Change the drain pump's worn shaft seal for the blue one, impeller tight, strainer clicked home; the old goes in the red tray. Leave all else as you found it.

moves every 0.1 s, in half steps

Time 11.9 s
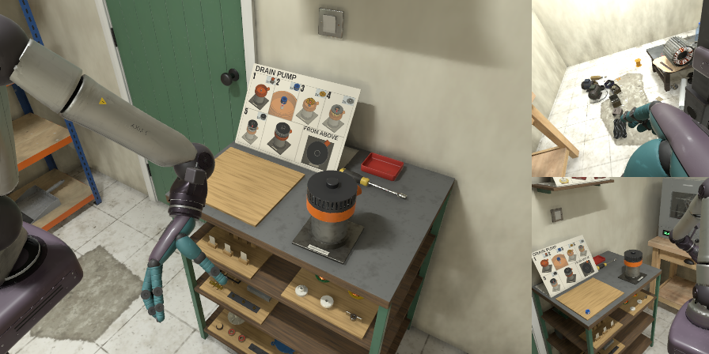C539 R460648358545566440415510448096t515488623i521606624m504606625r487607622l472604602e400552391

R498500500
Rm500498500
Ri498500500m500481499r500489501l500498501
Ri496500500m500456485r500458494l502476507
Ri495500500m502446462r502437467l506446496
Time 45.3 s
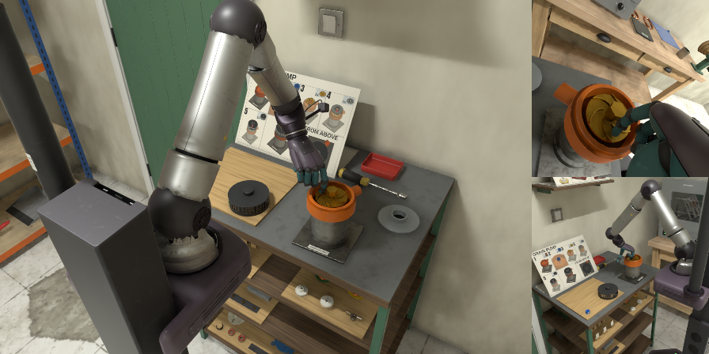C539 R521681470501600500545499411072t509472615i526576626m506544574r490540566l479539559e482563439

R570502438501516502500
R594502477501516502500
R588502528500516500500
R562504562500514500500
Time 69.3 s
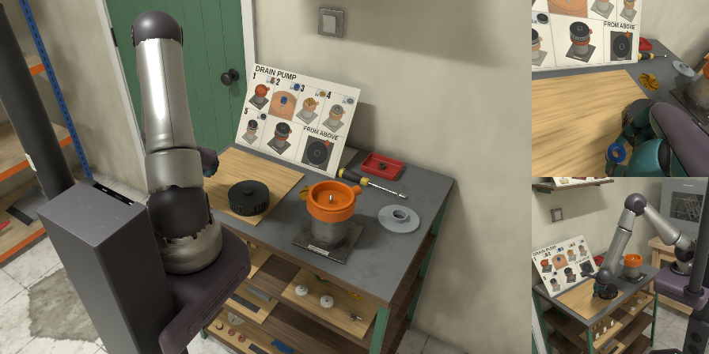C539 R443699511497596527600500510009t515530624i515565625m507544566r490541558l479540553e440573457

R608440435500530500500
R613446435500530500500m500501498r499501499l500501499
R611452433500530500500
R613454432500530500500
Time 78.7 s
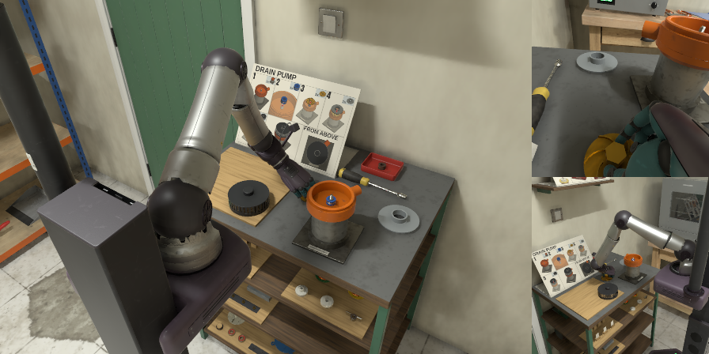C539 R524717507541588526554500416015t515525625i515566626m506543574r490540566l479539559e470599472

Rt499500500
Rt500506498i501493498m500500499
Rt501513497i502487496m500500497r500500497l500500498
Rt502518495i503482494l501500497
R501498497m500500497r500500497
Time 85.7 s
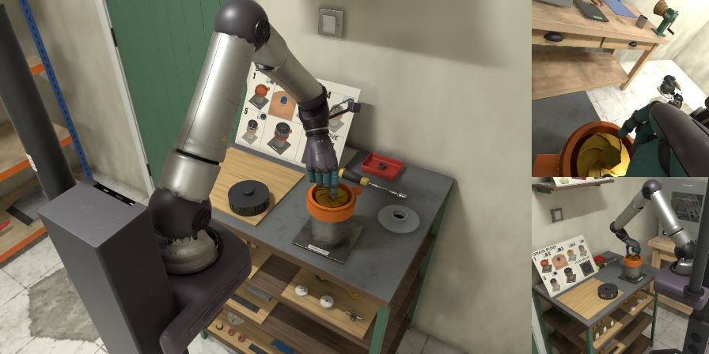C539 R532676461511599499505499400032t515514625i516580626m506543574r490540566l478539560e483564439

R505494497500486531500e541504475
R502496496500492519500
hold
hold
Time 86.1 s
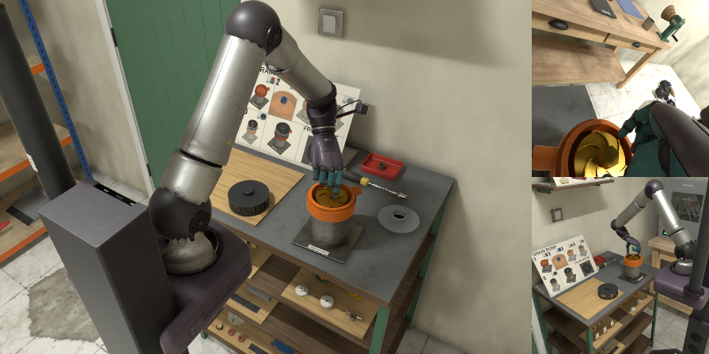C539 R533675461500600500510500400032t515514625i516580626m506543574r490540566l478539560e489564436

hold
hold
Rt499491500i505500500
Rt497485501
Rt496479499
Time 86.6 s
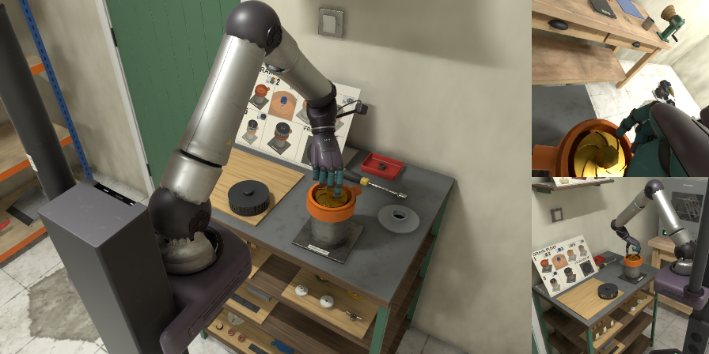C539 R533675461500600500510500400044t513502625i520580626m506543574r490540566l478539560e489564435

Rt496475495
Rt497476492
Rt498482492
hold
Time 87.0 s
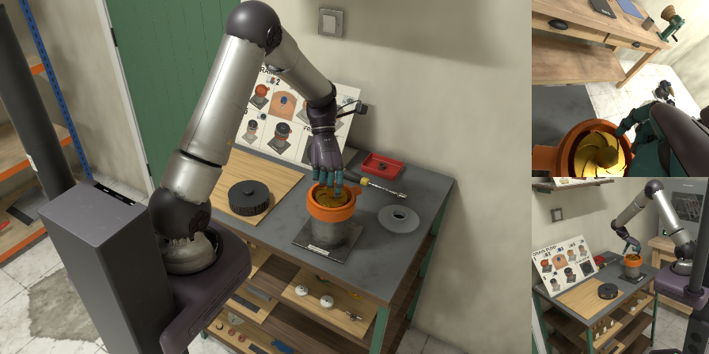C539 R532675461500600500510500400070t509476618i520580626m506543574r490540566l478539560e489564435

hold
hold
R497512499
R494526499
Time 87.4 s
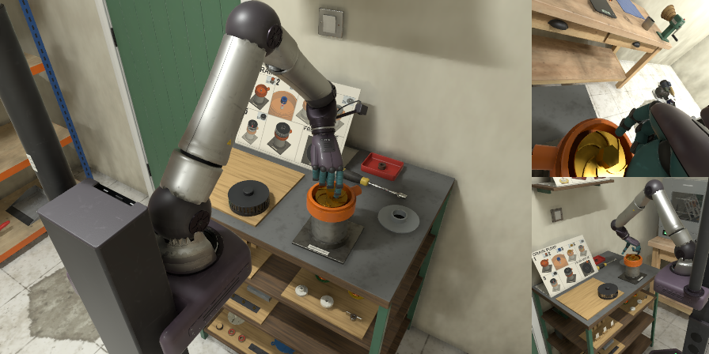C539 R532676461500600500510500400074t509473616i520580626m506543574r490540566l478539560e489564436

R493534500
R494534499
R486522500
R473512502500498500500
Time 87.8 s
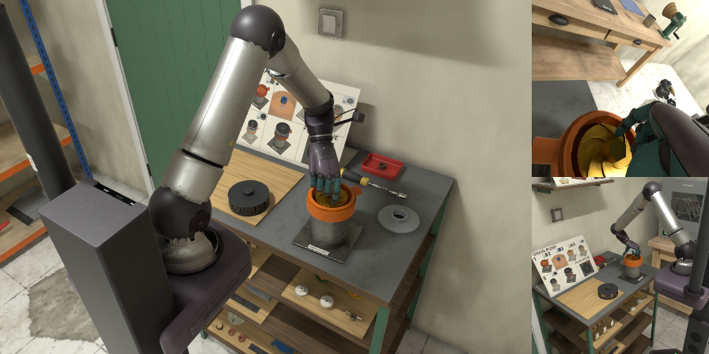C539 R531681461500600499510499400074t509473615i521580626m506543574r490540566l478539560e490567438

R456502516502494499500
R447500533501492502500i500500499
R460500560501492502500i500500499
R486502579500492500500i500499499e516530530
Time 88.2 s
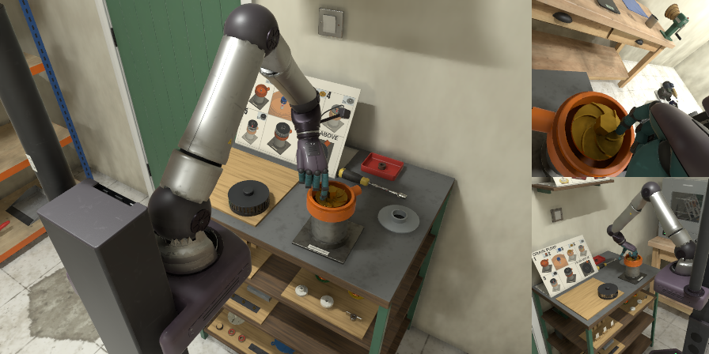C539 R524681468500600500514500401075t509473615i521582625m506544574r490540566l478539560e488567440

R526502576500490500500i500498500e533540527
R563502552502490499500i500494501e539540518
R582500508503490501500i500491501e535524499
R586500463503488501500i502493501
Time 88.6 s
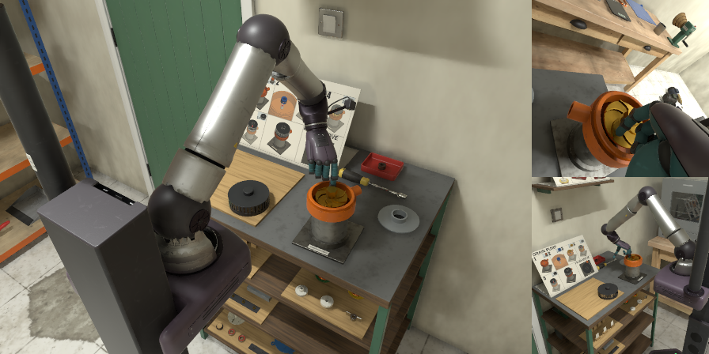C539 R531682476500600499519499402074t509473615i520580626m506544574r490540566l478539560e493573443

R553500427503488501500i502493501
R514502409502488499500i503496500
R464502416500488500500i503503500
R428502441500488500500i503510499
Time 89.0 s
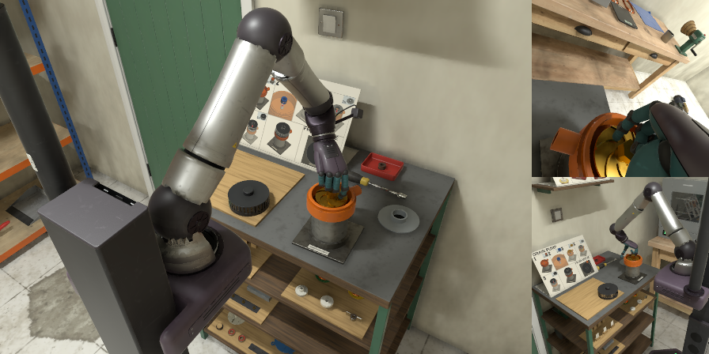C539 R534682463500600500526500403069t509474616i523571625m506544574r490540566l478539560e493568437

R410502488500488500500i500511500
R416502531500490500500i497513500
R451502566500490500500i494516499
R490502582501490502500i494514499
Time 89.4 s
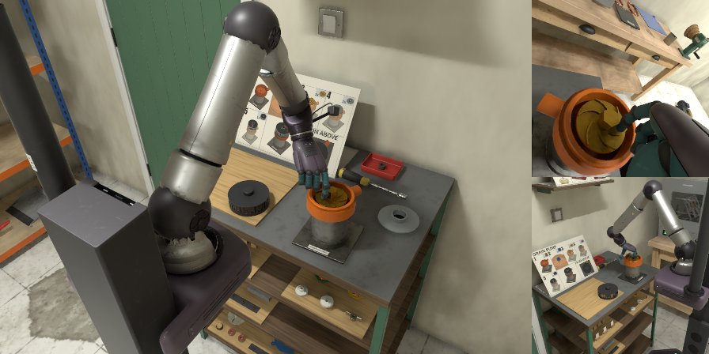C539 R522682469501600500533499406079t509473616i521590624m506544574r490540566l478539560e488565437

R538504568501490502500i493505500
R571502543501490502500i496492501e525532525
R589500496502490499500i501489502
R590502451502488499500
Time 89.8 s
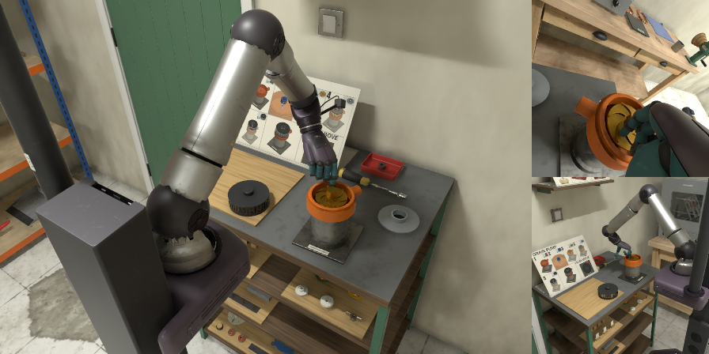C539 R532682475501600499538499407075t509473615i514582625m506544574r490540566l478539560e491570442

R546502410501488502500
R497500401503488501500
R449500421503488501500
R420500455500488500500
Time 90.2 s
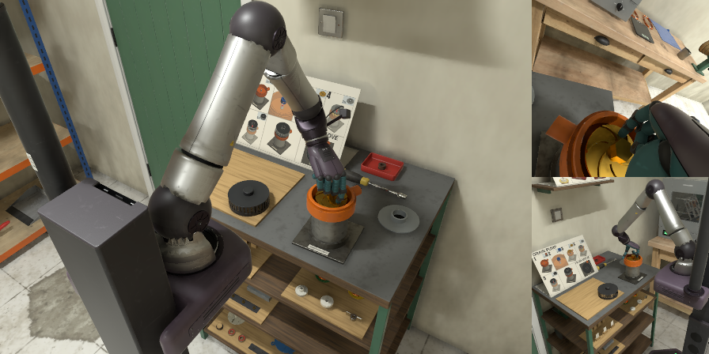C539 R531682461500600500544500410074t509473616i515581625m506544574r490540566l478539560e491564434

R413502504500488500500
R426502548500490500500i498501500
R466502578500490500500i498498500
R510502584500490500500i498496500
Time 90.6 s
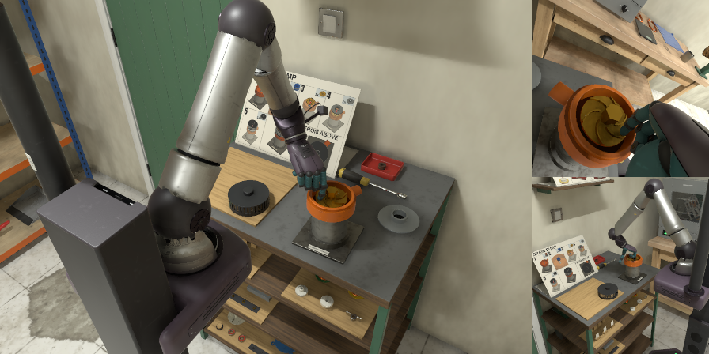C539 R521682469501600500550500413076t509473615i514585625m506544574r490540566l478539560e486563436

R554502561501490502500
R581500528501490502500i500496501e526524512
R584500476501490502500
R570502435500488500500
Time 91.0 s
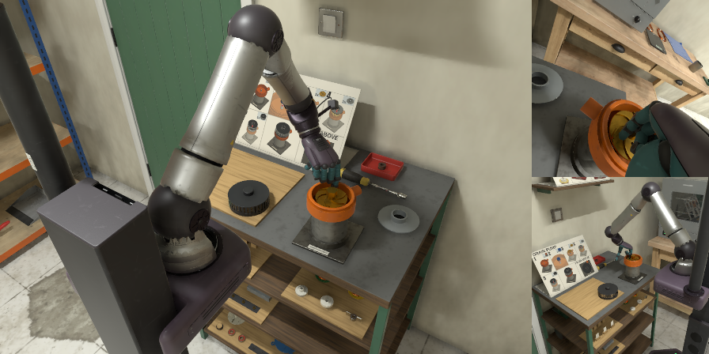C539 R532682473500600499555500416072t509473616i513577626m506543574r490540566l478539560e490567439

R526502409502488499500
R481502406502488499500
R439502432503490501500
R413504467501490502500
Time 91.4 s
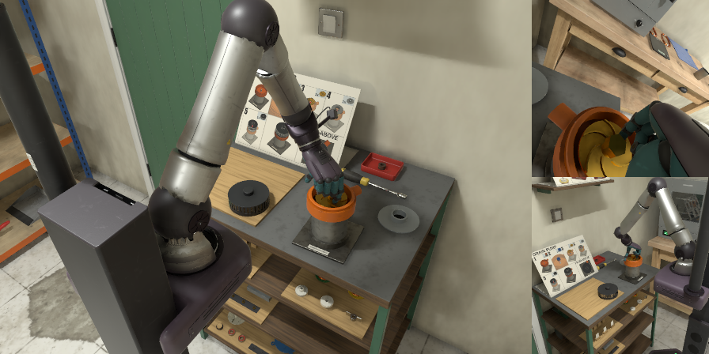C539 R529682460500600500560500420071t509473616i514575626m506543574r490540566l478539560e488561432

R417502518500490500500
R437502558498490501500
R483502579498490501500
R526502580501490502500i499498500
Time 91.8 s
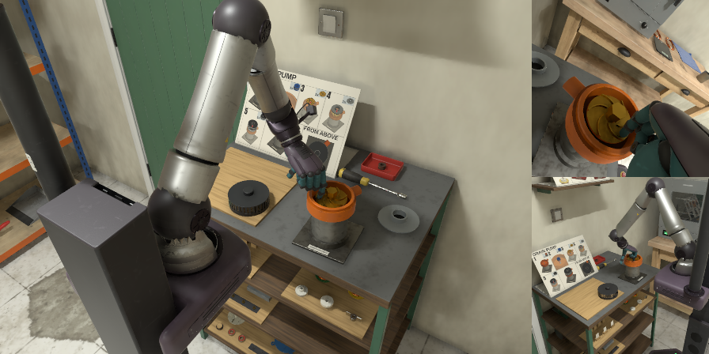C539 R520682469500600499565499424075t509473616i513583626m506543574r490540566l478539560e484561435

R564502550501490502500
R587502512501490502500
R582502461502490499500i500498500e519498481
R558502424502490499500
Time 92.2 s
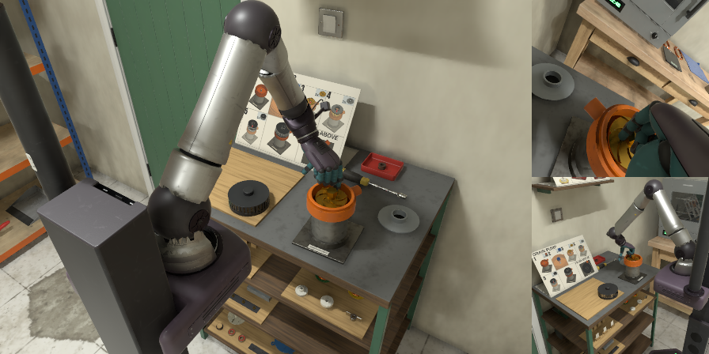C539 R532682471500600499570499428072t509473615i513576626m506543574r490540566l478539560e489564436

R510502409503488501500
R467502412501490502500
R429504443500490500500
R410504480500490500500
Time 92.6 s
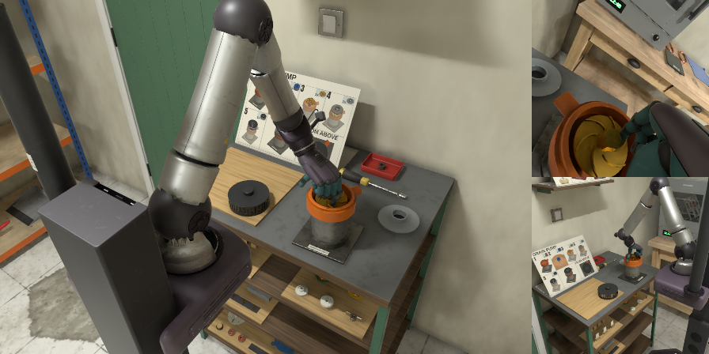C539 R526682459500600500574500433071t509473616i514575626m506543574r490540566l478539560e485559429

R423502531500490500500
R450502567498490501500
R499502578499490503500
R540502572501490502500i500497500
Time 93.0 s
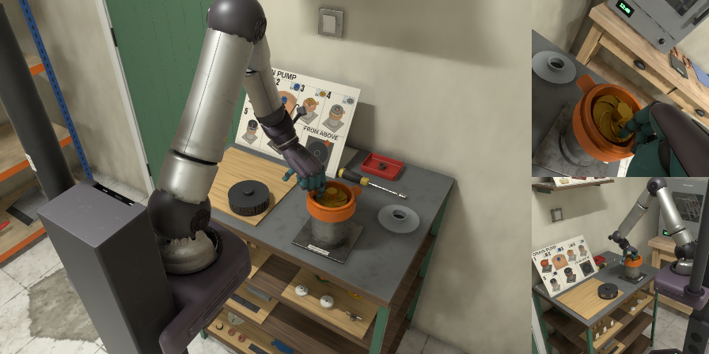C539 R519683469500600499578499438074t509473616i513581626m506543574r490540566l478539560e482560433

R568502540501490502500
R575502507503492501500
R563502480503494501500
R546502469502494499500
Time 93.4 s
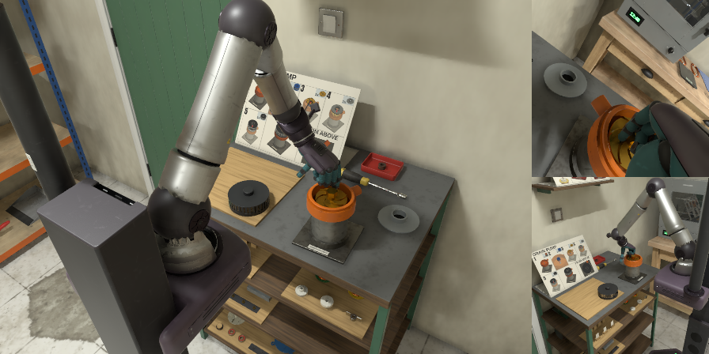C539 R530683471500600500581500441071t509473616i514575626m506543574r490540566l478539560e487562434

R528502473i500502501
R518500479
R510490486
R507478489
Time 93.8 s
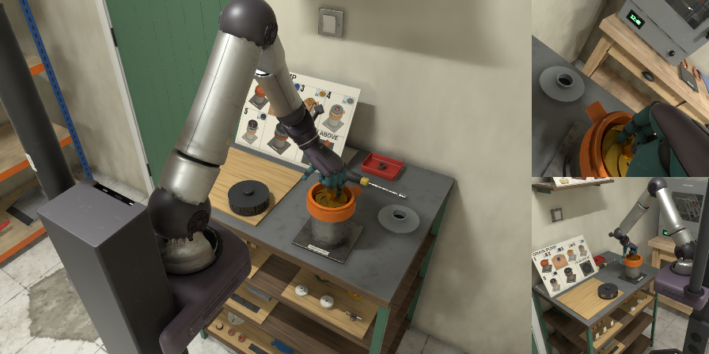C539 R533682468500600500582500443070t509473616i514574627m506543574r490540566l478539560e487561432

R505462492
R503452493
R501462497
R500478500
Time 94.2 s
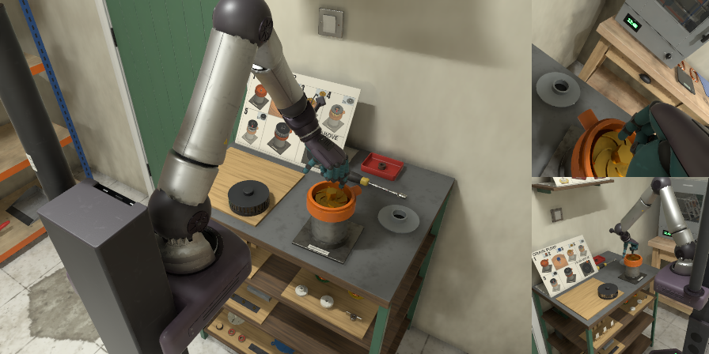C539 R533675468500600500582500443072t509473616i514578627m506544574r490540566l478539560e485558428

hold
hold
hold
hold
R499500491500488500500t506526509i501502499
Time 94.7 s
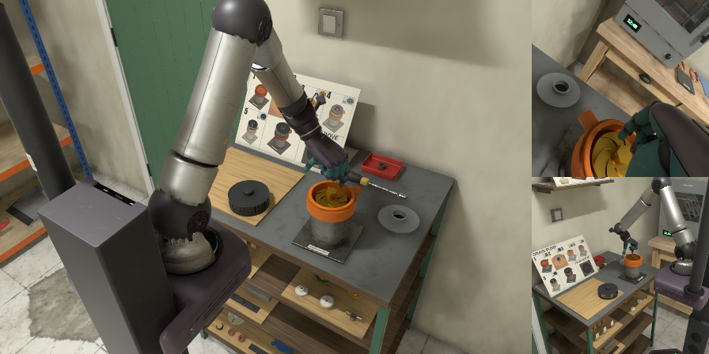C539 R533675468500600500582500443071t509474616i514578627m506544574r490540566l478539560e485558427

R499500484500476500500
R498502478500468500500i501501499
R499502475500464500500t502515501
R500502477500464500500t501512500
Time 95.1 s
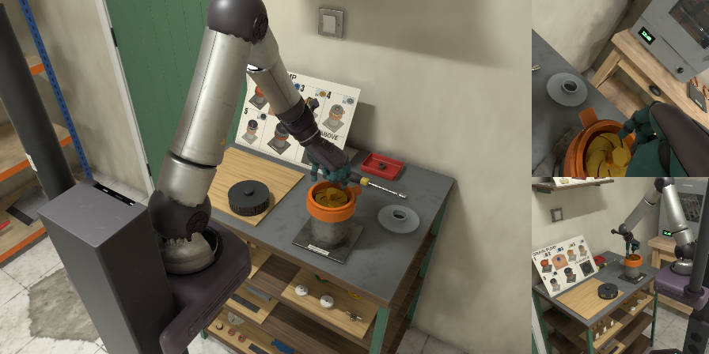C539 R533675465500600500590500456046t515500625i515579626m506544574r490540566l478539560e483555424

R500500477500462500500t500511500
R498500478501464502500t500499500i500499500
R498504478501466502500t500507500i501490499m500500499r500500499l501501499
R499518484500476500500t500504500i500501500m500500501r500500501l501500500
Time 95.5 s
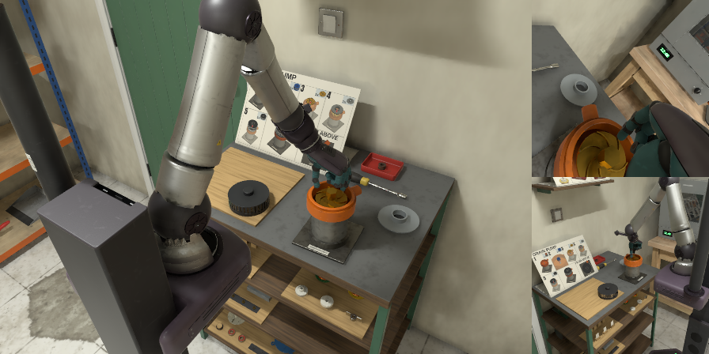C539 R533676461500600500598500479032t515511625i515573625m506544574r490540565l479539559e481553419

R499532491t500503500m500500501r500500501
R501538497t500502500e514516529
R499536498500502500500e512516530
R499524498500518500500
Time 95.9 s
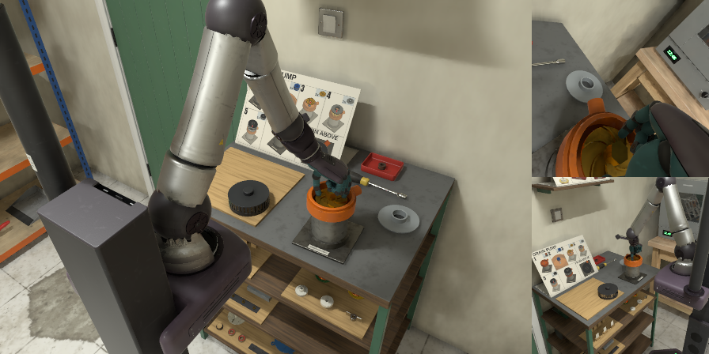C539 R533682461500600499598500481033t515514625i515579626m506544575r490540566l479539560e483555423

R500510496502538499500
R501502497502562499500
R501502497500580500500
R499502498498592501500
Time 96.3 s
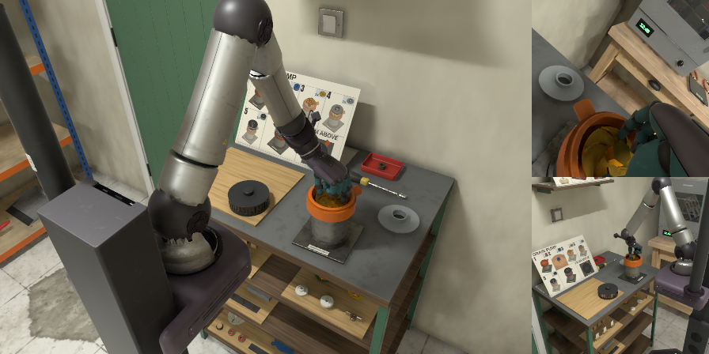C539 R533683461501600500585500448032t515514625i516579626m506544575r490540566l479539560e485558427

R498502497499596503500
R498502497501596502500
R498502497501596502500
R498502497500596500500t502500499i498501499
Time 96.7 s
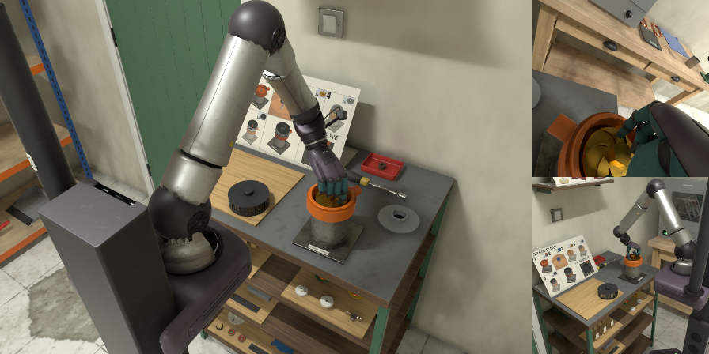C539 R533683461501600500544500410032t512514624i517579626m506544575r490540566l479539560e490564433

R497502495498596501500t504500500
R495502496499592503500
R495500496501586502500t507500501e557536493
R495500496501574502500t510501501i496502500e563534480
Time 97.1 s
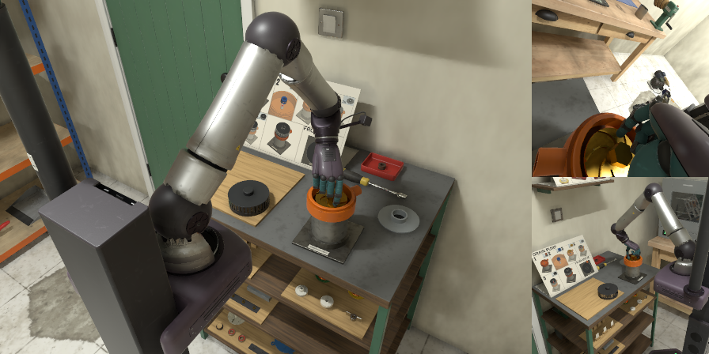C539 R534683461501600500500500400031t507514624i518578625m506544575r490540566l479539560e497569436

R493500497501560502500t512500501e559530473
R494502499501540502500t515500501i494503500
R493502500501524502500t518500501
R493502500t521499501i492504500
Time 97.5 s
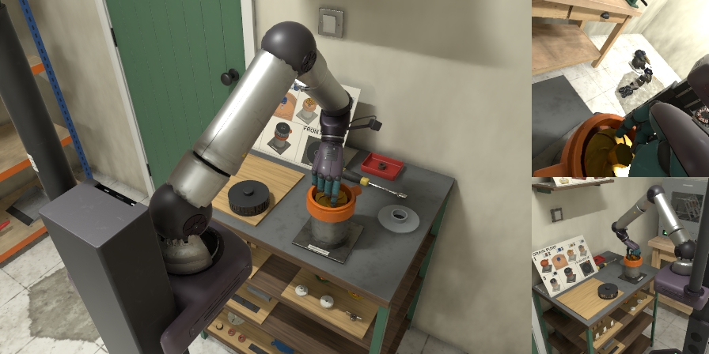C539 R534683461500600500477500403029t505516623i519577625m506544575r490540566l479539560e504573432

Rt523499501i492504500
Rt525498500i491505499
Rt526498500
Rt527498500i490505499
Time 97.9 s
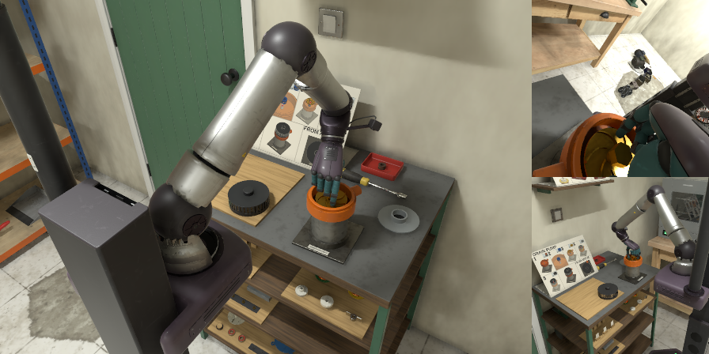C539 R534683461500600500477500403030t508516623i519578625m506544575r490540566l479539560e504573432

Rt527498500i490505499
Rt527497500i489506499
R494502499500500500500t528488499i488515498e508504497
R494502499500486500500t528486499i486517497e513504490
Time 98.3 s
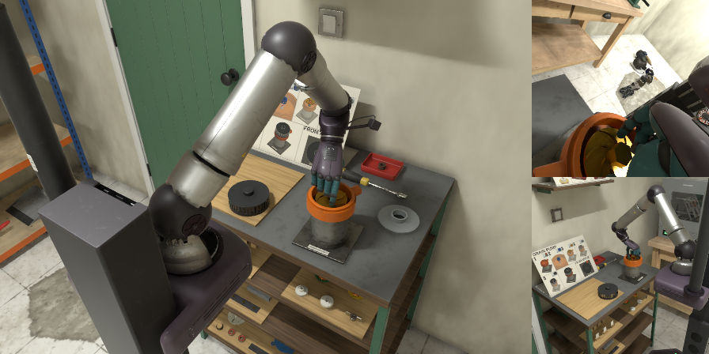C539 R534683461500600501480501402030t511516624i517578626m506544575r490540566l479539560e504572432

R496490498500482500500t528484499i486519497
R499472498499490498500t527482498i486520496
R519458504499498494500t525480498i487523496
R551450513499502487500t524479497i488524495
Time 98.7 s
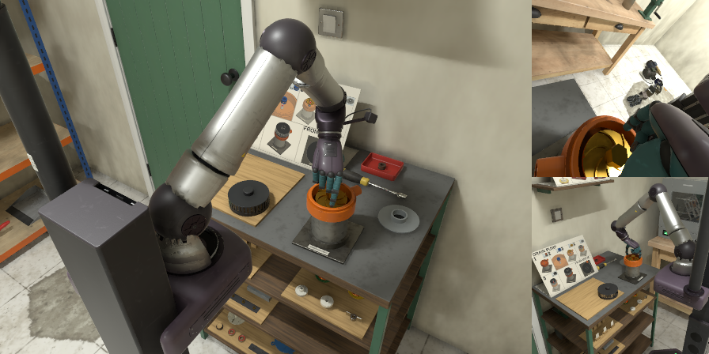C539 R535678462502600500489501401057t535500623i511599624m506544575r490540566l479539560e503571429

R584466521497500480500t493498500i500499499
R608484530497496476500t485506502i504488502
R619498532498494473500t484508502i504488502
R622510533499492472500t488505501
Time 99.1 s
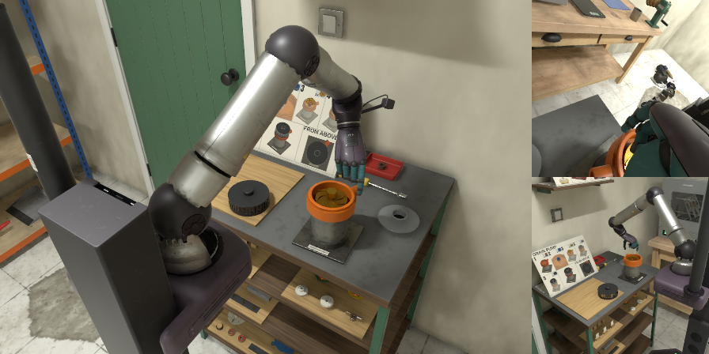C539 R554676467515599499491501400048t521503624i514590625m506544575r490540566l479539560e506575433

R621526531499492472500
R616544531500492469500
R608564530500490469500
R595582528500490469500
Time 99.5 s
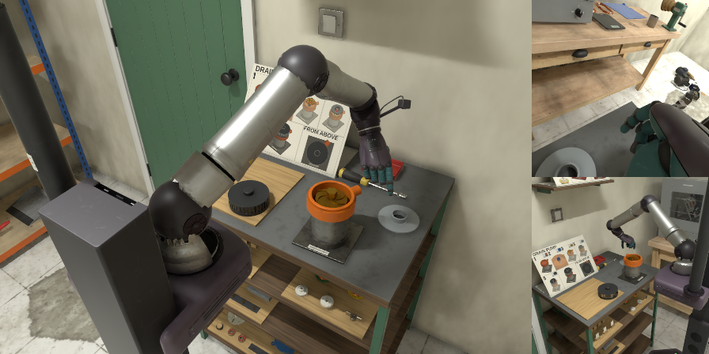C539 R574683472531595500496501400046t515505625i515589625m506544575r490540566l479539560e511586440

R576600521498490471500
R559614515498490471500
R537614510499490472500
R519602504500492477500
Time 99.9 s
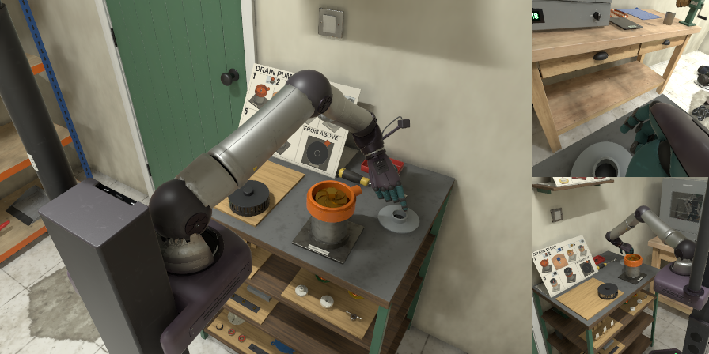C539 R584702475546589500501500400046t515505625i515589625m506544575r490540566l479539560e514602447

R506572501501494483500
R500538500
hold
hold
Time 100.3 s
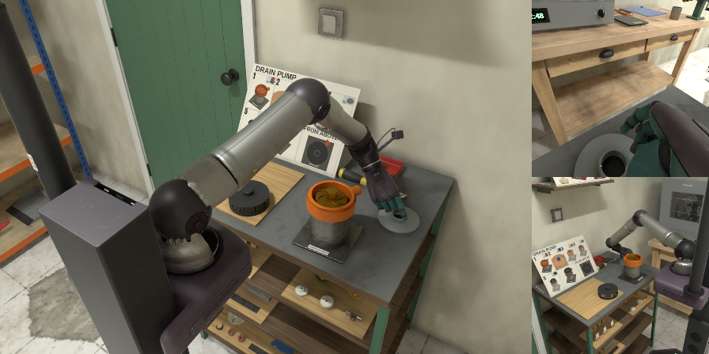C539 R585709476551586501503500400046t515505625i515589625m506544575r490540566l479539560e514608450

hold
R499500498
hold
R497500499
R497500499
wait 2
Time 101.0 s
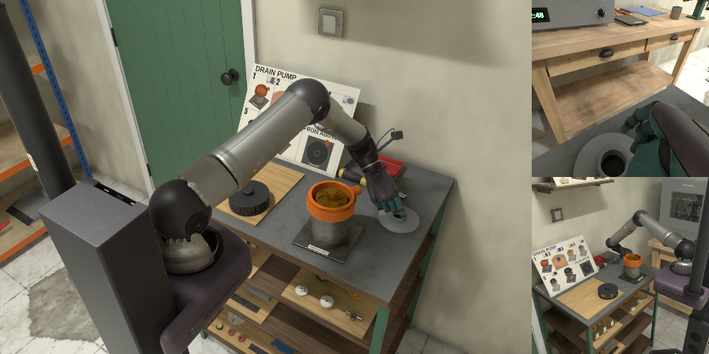C539 R585709476551586501503500400046t515505625i515589625m506544575r490540566l479539560e514609450

hold
R501518497t500504500i500495500
R501536497
R501544497t500504500i500495500
R501540497t500503500i500495500
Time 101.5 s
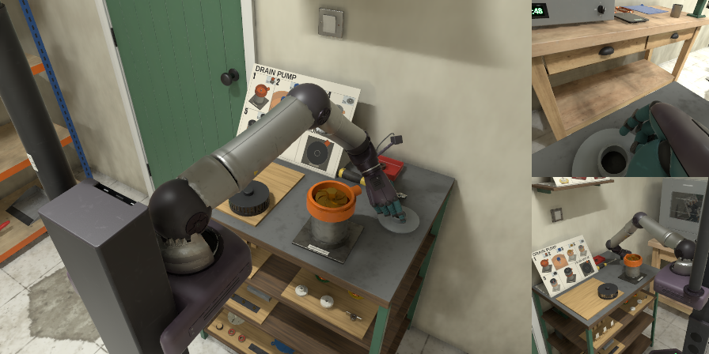C539 R585713476551586501503500400041t515508625i515584625m506544575r490540566l479539560e515613451

R499524498t500503500i500495500
Rt500503500i500495500
R499502498t500503500i500495500
Rt500503500i500495500
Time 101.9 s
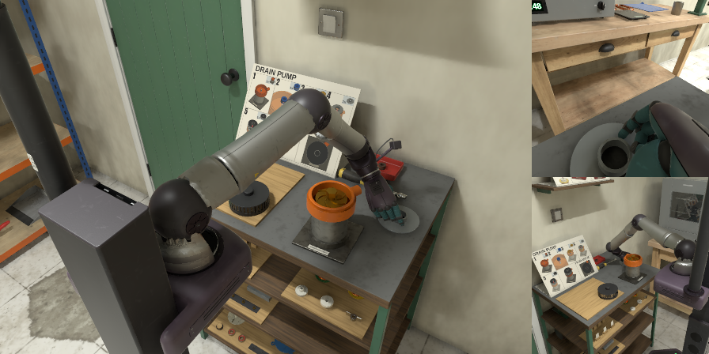C539 R585717476551586501503500400033t515512625i515577625m506544575r490540566l479539560e515615451

R499498498t500504500i500495500
Rt500504500i500495500
Rt500504500i500495500
R499498498t501500500i501500500
Rt501505499i501495499m500500499r500500499
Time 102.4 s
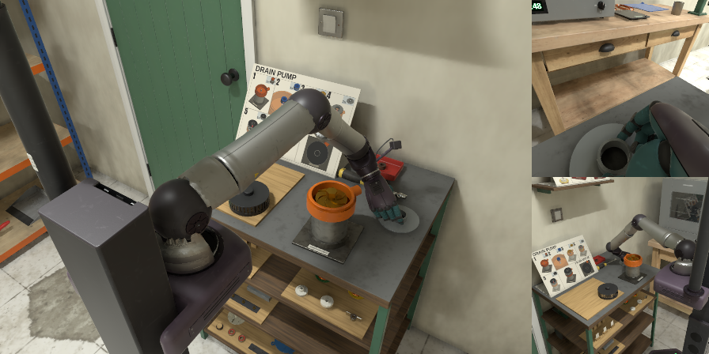C539 R585717476551586501503500400028t515515625i515573626m506543575r490540566l479539560e515615451

R499500498t501511499i501490498m500500497r500500497l500500498
Rt501515498i502485497
R499494498m500500497r500500497l501500497
R499470498500496500500t500515498i501485497m500500497r500500497e493474500
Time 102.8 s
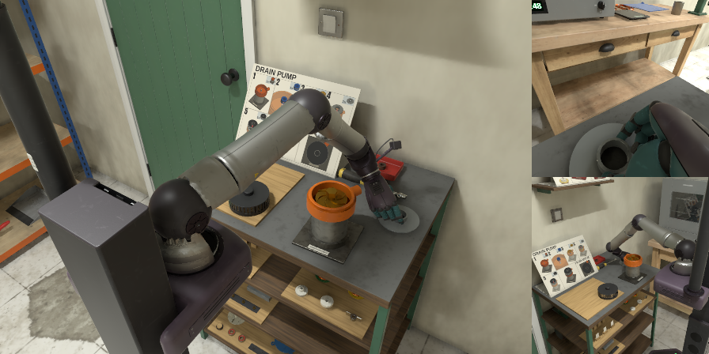C539 R585717476551586501503500400026t515517624i516571625m506544571r490540563l479539557e515615451

R499440498500492500500m500500497r500500497l501501497e489444490
R493404497500486500500t501516497m500500497r500500497e482412486
R487384494500482500500e474390474
R476374491500478500500m500500497r500500497l500500498
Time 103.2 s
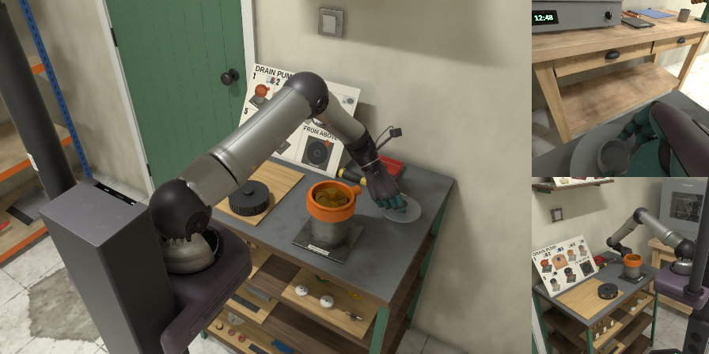C539 R585707476551586504508500400025t515517624i514572625m507544568r491540560l480540555e512602449

R465374489500476500500
R451378486500476500500t501515498m500500497r499501498l500500498
R439384481500476500500
R422394478500478500500
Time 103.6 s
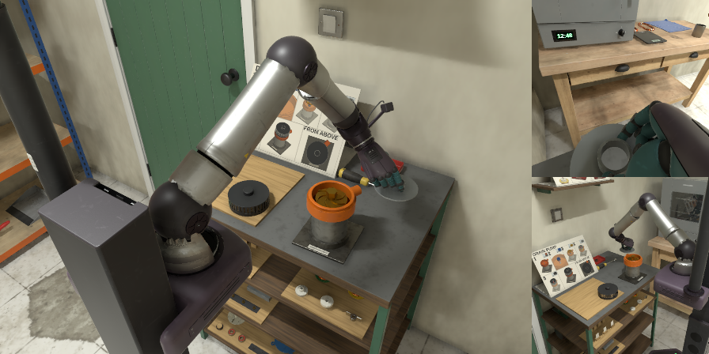C539 R577683474550586513524500403025t515517625i514572625m507544564r490540558l479540552e504580441

R410406473500476500500m500501498r500501499l500501499
R398422469498476501500
R391436464498476501500
R384454461498476501500t501515497r500501499l500501499
